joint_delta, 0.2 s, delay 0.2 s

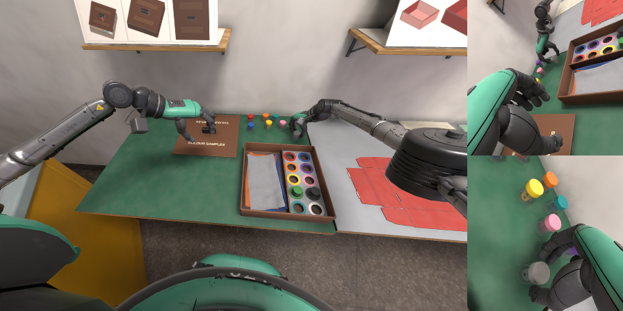R joints 80 19 -97 32 99 -37 -26, 706 -206 45, 3 -16 -99, 84 54 -6, 38, tips 15 20 124, 24 73 126, 6 73 125, -10 40 66, -21 39 60. L joints 31 64 -25 121 -93 56 160, 455 163 227, 13 -20 -97, -54 81 -24, 50, tips 15 -14 124, 21 -79 126, 4 -79 125, -13 -79 122, -28 -82 109. Torso joints 273. Base. Head 8 46. Camera 120 11 561, 62 10 -78, 14 -99 -1

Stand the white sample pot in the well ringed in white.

R500500500500500500500485t500507500i500489500m500492500r500500500l500500500 L500500500500500500500501t500500500i500500500m500500500r500500500l500500500 B500500500 E500500
